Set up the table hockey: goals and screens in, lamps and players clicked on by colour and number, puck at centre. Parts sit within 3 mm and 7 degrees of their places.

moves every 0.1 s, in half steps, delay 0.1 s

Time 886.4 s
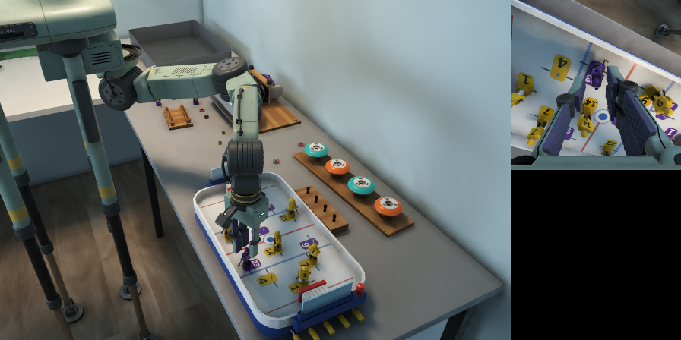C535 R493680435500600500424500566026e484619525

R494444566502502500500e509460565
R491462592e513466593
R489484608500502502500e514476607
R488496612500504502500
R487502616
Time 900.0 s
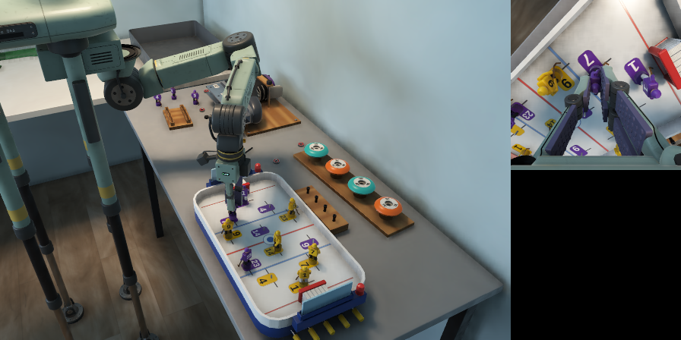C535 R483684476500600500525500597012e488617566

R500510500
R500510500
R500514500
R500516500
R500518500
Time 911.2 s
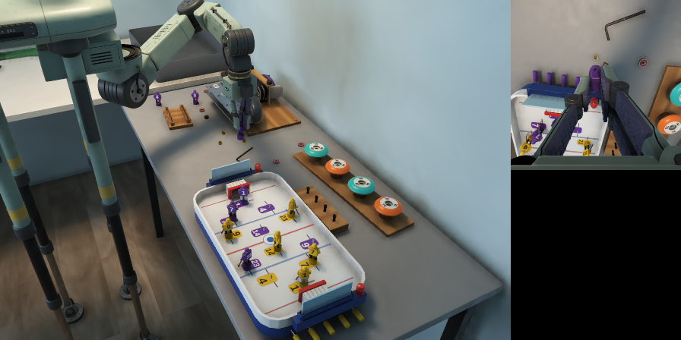C535 R488662541500600501583500556012e453607624

R532496390e577484410
R530496388e578504404
R528496389e574520403
R526498387
R524498387
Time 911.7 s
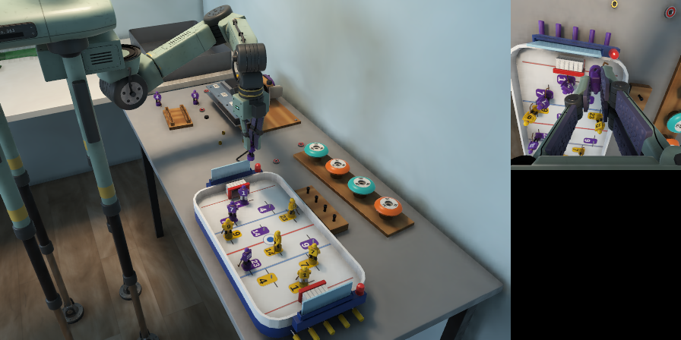C535 R497662509499600501583500556012e478609594

R523498384
R522506388e533498395
R520516390e527502395
R517532393e521512400
R513548402e518524408
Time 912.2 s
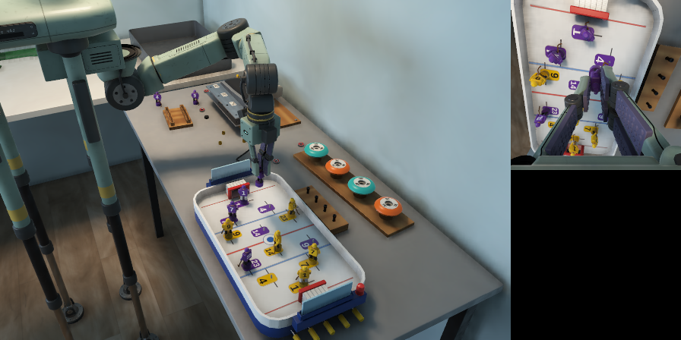C535 R502663480499600501583500556012e487610565

R510564426e514532434
R508570455
R505560478
R504540493
R502520500
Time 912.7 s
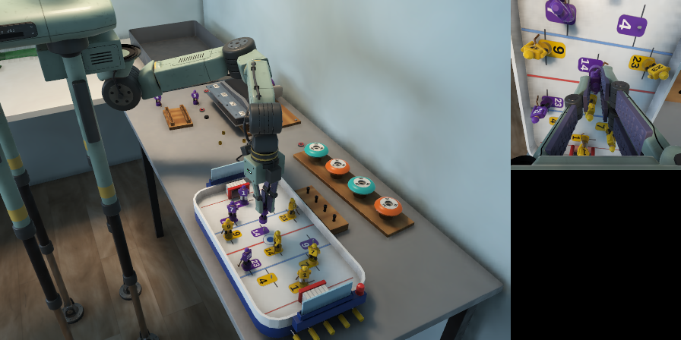C535 R503678465500600500583500556012e489617555

hold
hold
R500500500
hold
R502506500
R502510498
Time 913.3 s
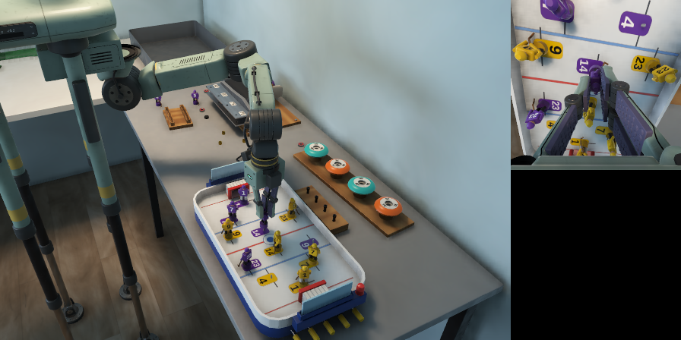C535 R503680465500600500583500556012e490619555

R502512498
R500512500
R500512500
R500512500
R500512500
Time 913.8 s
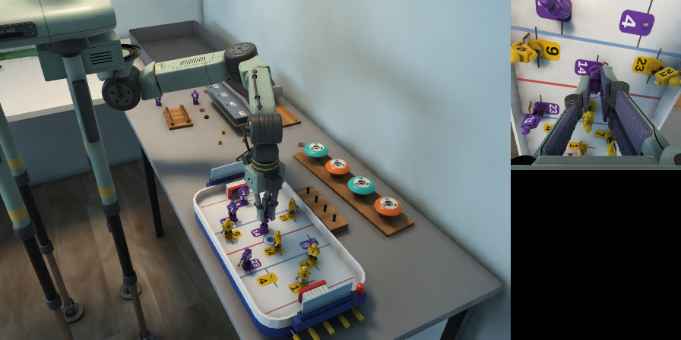C535 R504684465500600500583500556012e490621555

R500512500
R500512500e500500500
R500518500
R500520498
R502502498
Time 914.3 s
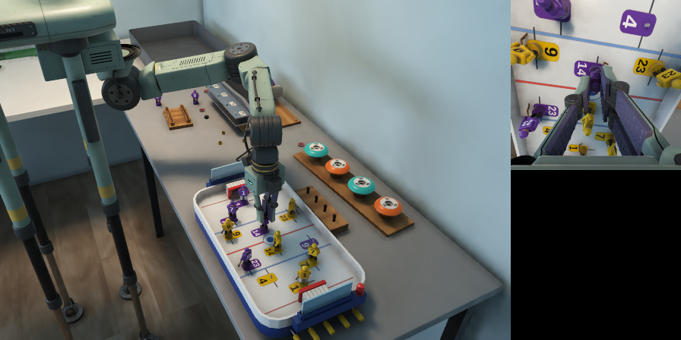C535 R504684465500600500583500556012e490620555

R502500498
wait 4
R500500500
hold
hold
hold
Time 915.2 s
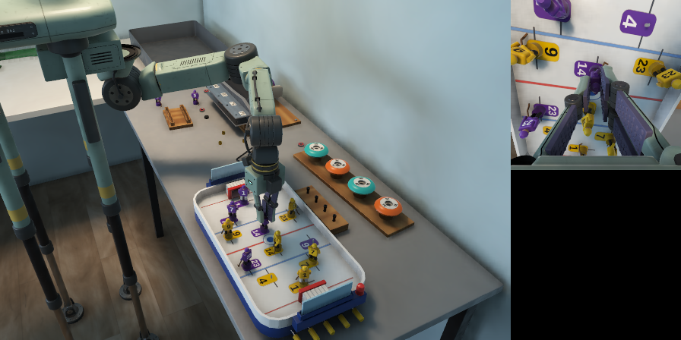C535 R504684465500600500583500556012e490621555

hold
R500500500500500500514
hold
hold
hold
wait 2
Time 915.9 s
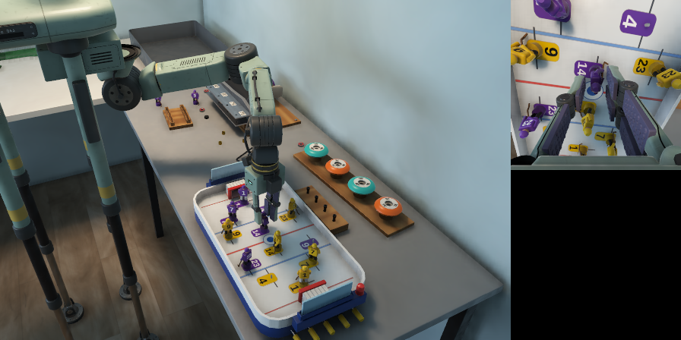C535 R504684465500600500583500556026e490620555

R500488500
R500468498
R501444506
R499428522500498500500e491462521
R495430550500492500508e488458548
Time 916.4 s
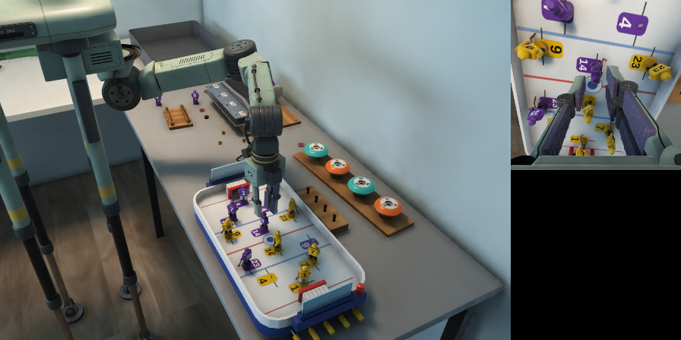C535 R504677466500600500583500556026e489618555

R491446580500486500500e485466579
R490468602500480500500e481478598
R490486612500474502500e475484607
R488494614502472502500e469488608
R488496614502470502500e463490605
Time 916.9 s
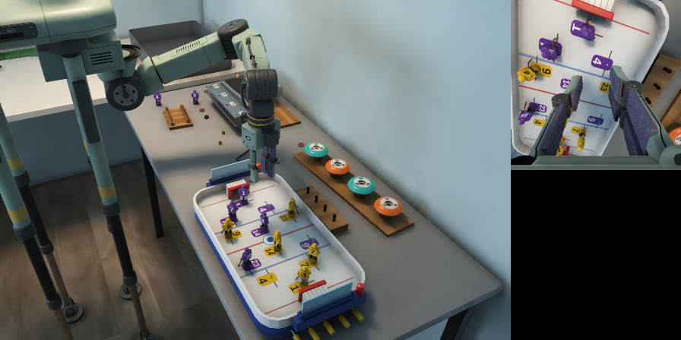C535 R502666489500600499572500569034e485610576

R487498616502470500500e455492605
R488498614500470500500e450496602
R488498612502470502500e442496598
R490498612502470502500e437498593
R490498614502470500500e429500591
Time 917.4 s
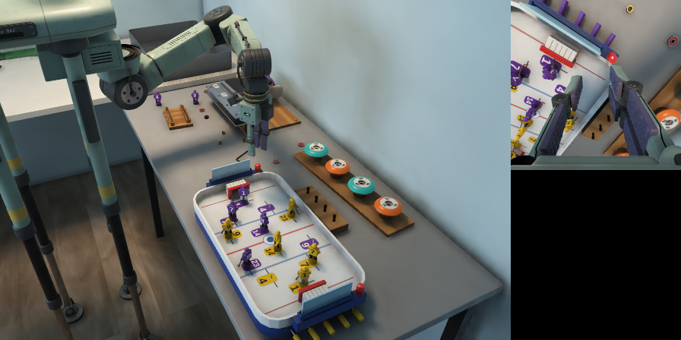C535 R498665518500600500552500585034e473608602

R488498614500470500500e424504586
R488498612500470502500e420504579
R489498616502470502500
R488496614502470500500
R486498612502470500500
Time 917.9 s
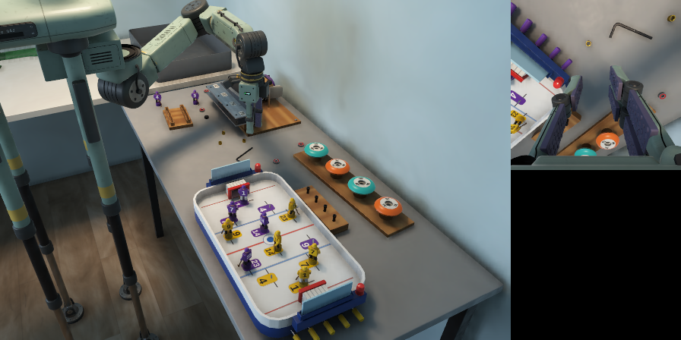C535 R496665548500600500527500596034e453609625

R488496612500470500500e409508552
R490498612500472502500e411506542
R490498614502470502500e412506536
R488498614502470500500e416510531
R489496610502470500500e419510526
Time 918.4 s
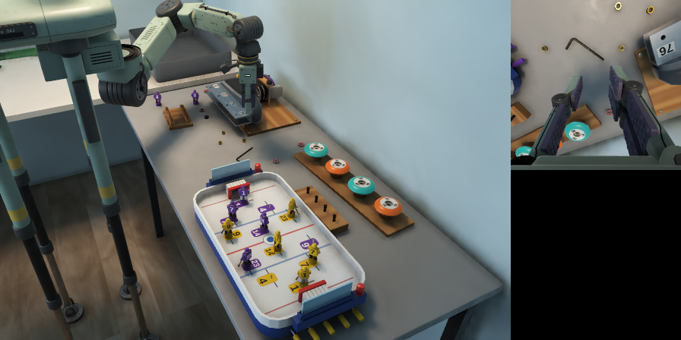C535 R493664577500600499501501600034e429612638

R488496614502470500500e422510520
R488496614502472500500e430508514
R490496612502472500500e436508511
R488498612500470500500e443506506
R488498614500470500500e448506505
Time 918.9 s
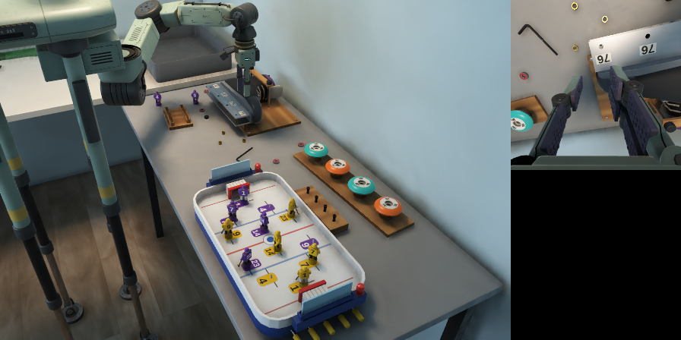C535 R490663606500600499475501597034e410615643

R488498614502470500500e454504503
R490496612502470500500e465502501
R490496612502470500500e471502500
R488496614502470500500e478502499
R489498610502470500500e484502501
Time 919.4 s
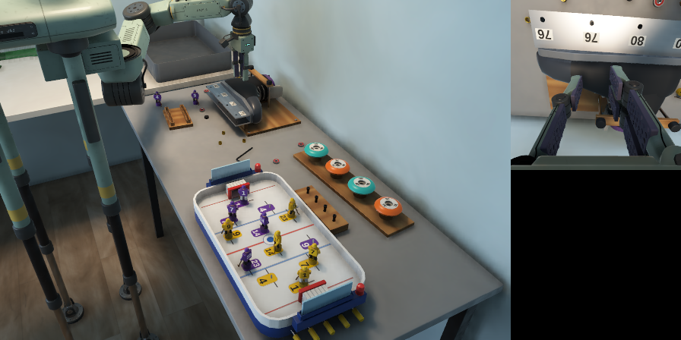C535 R487662639500600499447501585034e398617644

R490496614502470500500e492500500
R490498612502472500500
R488498614502470498500
R488500612502470498500e512500501
R490502612502470500500e522498501
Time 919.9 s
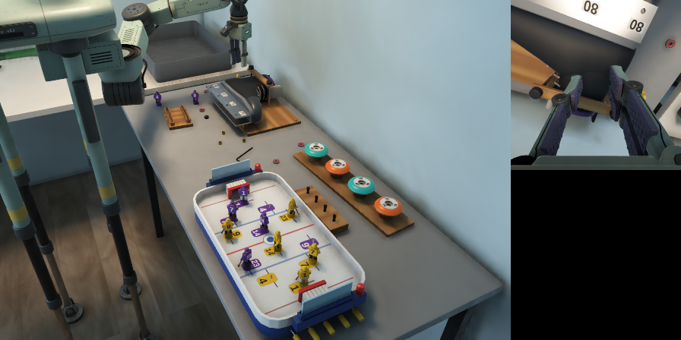C535 R484662665500600499429501570034e398618644

R493510611502472500500e531502500
R491522609502470500500
R491542600502472500500
R494562587502476500500
R496578567502482498500
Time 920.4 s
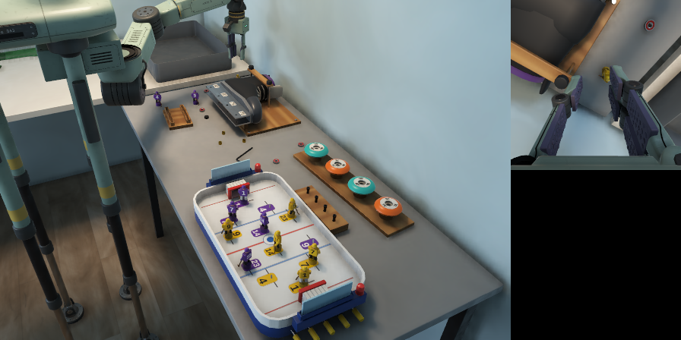C535 R481668693500600499413500549034e406620645

R499582541502490498500e509536504
R502568521
R503550507
R504532501
hold
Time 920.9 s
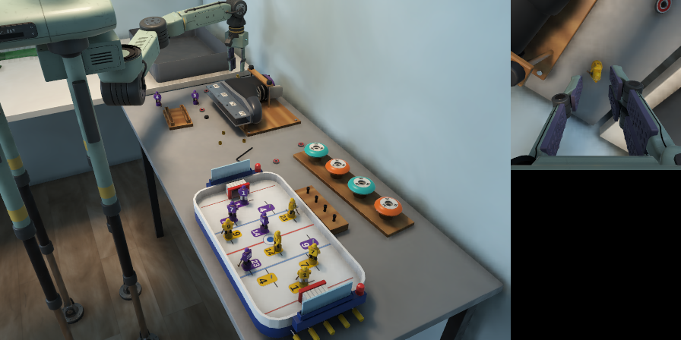C535 R481685701500600499410500544034e410629646

hold
R500500498
R500500500
R500508502500502500500
R500522502500508500500
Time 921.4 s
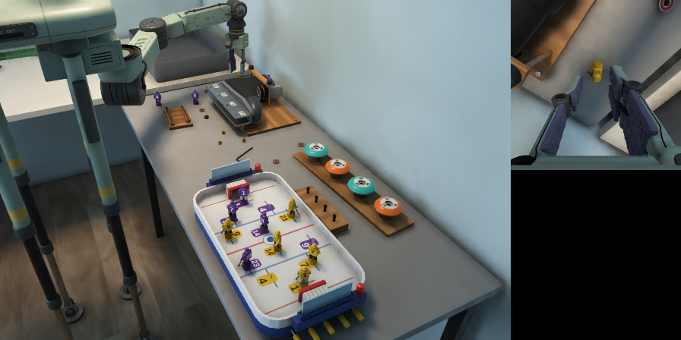C535 R481685701500600500410500544034e409630646

R498536502500510500500
R498540502500508500500
R500534502
R500526500
R500514500
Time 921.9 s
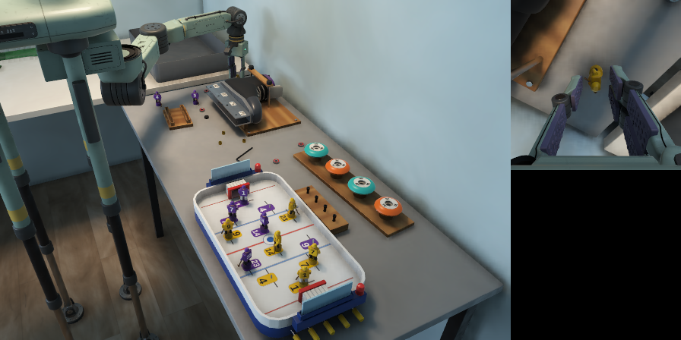C535 R480694701500600500413500549034e409635646

hold
R500500500
R500500500500500500466
hold
hold
hold
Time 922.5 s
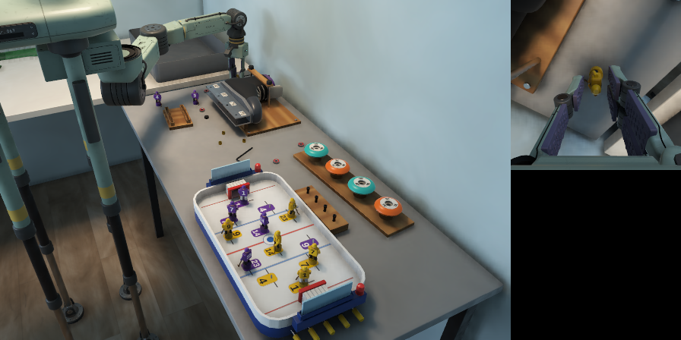C535 R480695701500600500413500549023e409636646

hold
hold
hold
hold
hold
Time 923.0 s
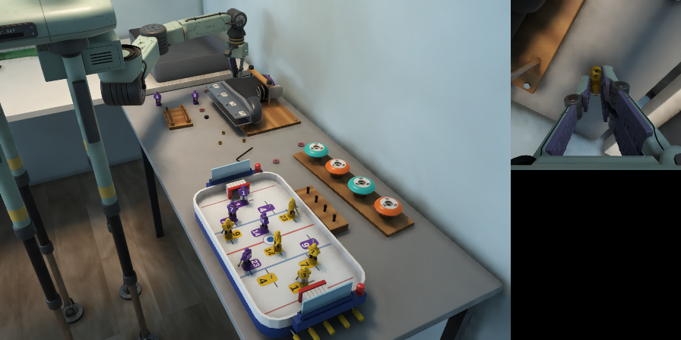C535 R480695701500600500413500549012e409636646

hold
R500490500
R500470500
R500442498e502464498
R502416492e503450497
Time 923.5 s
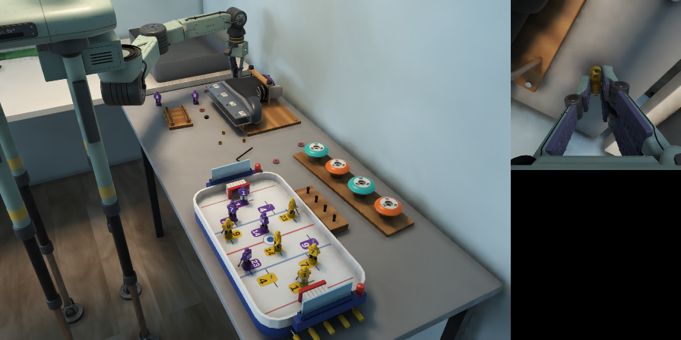C535 R480693701500600500413500549012e409635646

R504402482e501448494
R504394470e497448493
R505402456e491450492
R509412439e483454492
R513432421e477462493
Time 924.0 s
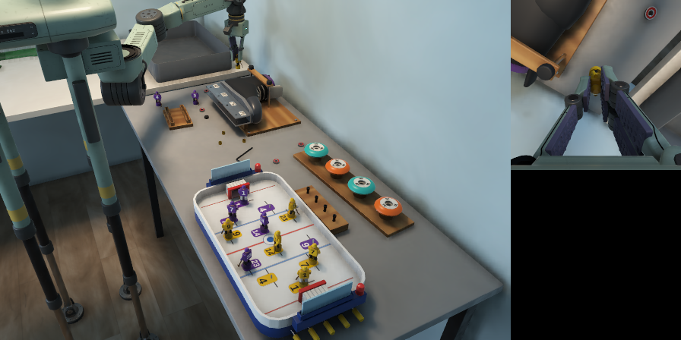C535 R482666694500600500413500549012e406619644

R516448405e475470495
R516470397e475480495
R517488391e478488497
R518500389e482494498
R518506389e490494498
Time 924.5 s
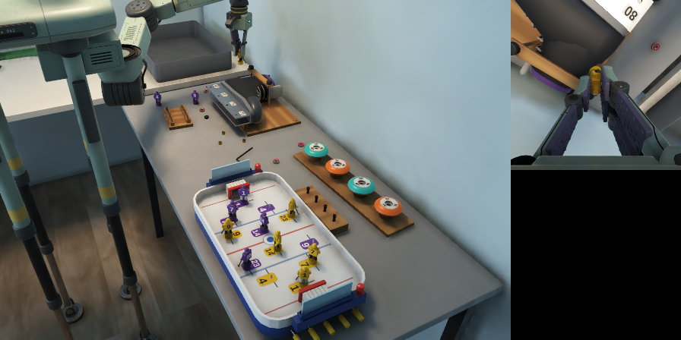C535 R485656671500600501413500549012e401614643

R518506389e497492497
R518508385
R520506390
R520508390e519492498
R518508389e523488497
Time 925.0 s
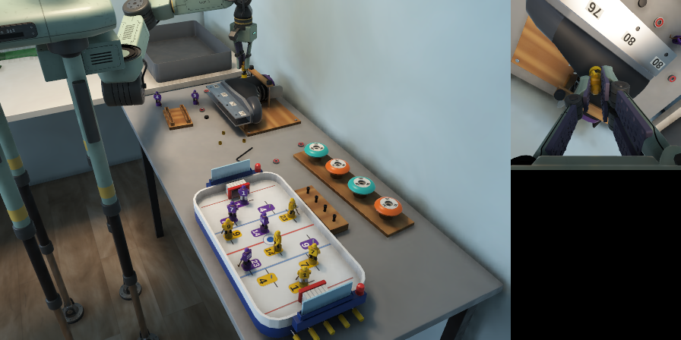C535 R489658643500600501413500549012e400612643

R518508387e529488496
R518506389e536490495
R520506388e542488493
R518506387e549486490
R518506389e553484489
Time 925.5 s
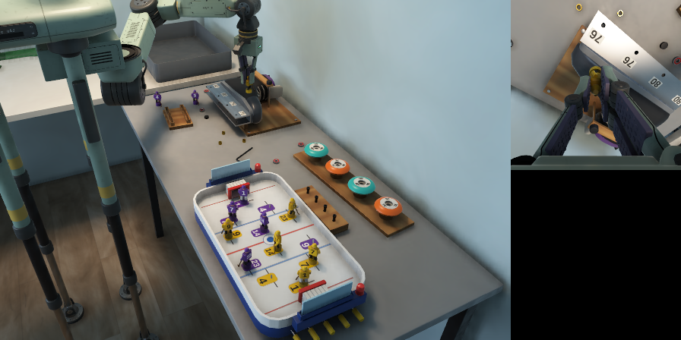C535 R494659614500600500413500549012e408609641

R518510389e558484486
R519518394e568508490
R516532405e570534497
R512546427
R506550452
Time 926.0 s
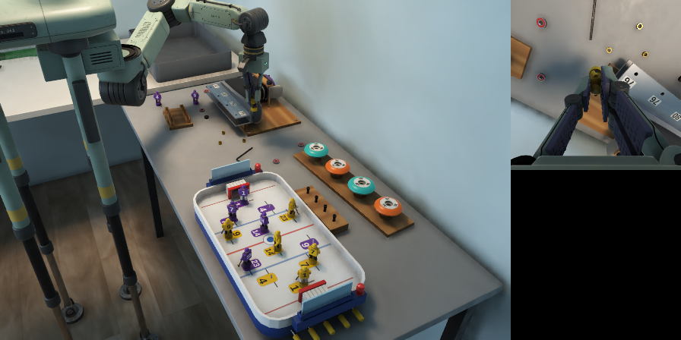C535 R498663586500600500413500549012e424609638

R503542478
R502528492
hold
hold
hold
